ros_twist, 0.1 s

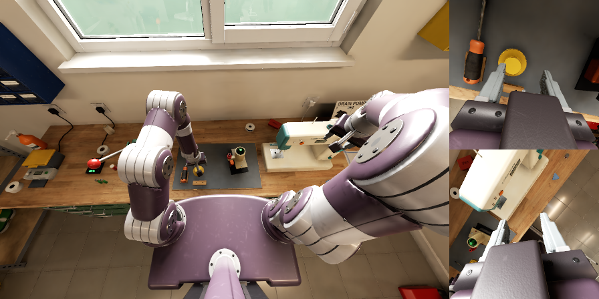R 305 -409 448, 27 -24 -93, -68 -74 -1, 56. L 387 135 105, 18 -4 -98, 14 -99 7, 62. Base. Camera 9 -2 890, 52 -1 -86, -2 -100 0

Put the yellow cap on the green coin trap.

right_twist: {linear: {x: 0.005, y: 0.004, z: 0.000}, angular: {x: 0.00, y: 0.00, z: 0.00}}
right_gripper: {position: 0.056}
left_twist: {linear: {x: -0.022, y: 0.077, z: -0.069}, angular: {x: 0.06, y: 0.57, z: 0.26}}
left_gripper: {position: 0.067}
cmd_vel: {linear: {x: 0.000, y: 0.000}, angular: {z: 0.00}}
